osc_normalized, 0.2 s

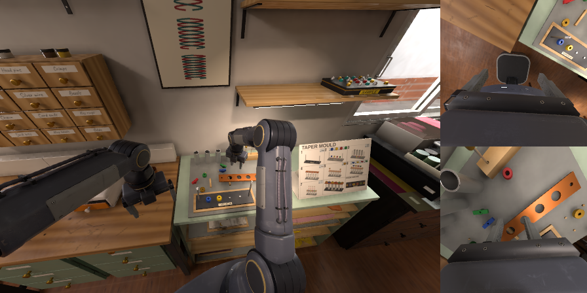R 533 -418 101, 7 -12 -99, -85 -52 0, 45. L 377 20 276, 0 0 -100, 0 -100 0, 110. Base. Camera 48 -42 738, 68 -37 -63, -48 -88 0

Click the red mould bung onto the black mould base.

[0.154, -0.241, -0.054, -0.036, -0.021, 0.336, 0.19, -0.001, -0.002, 0.000, 0.000, 0.000, 0.000, -1.00, 0.000, 0.000, 0.000]
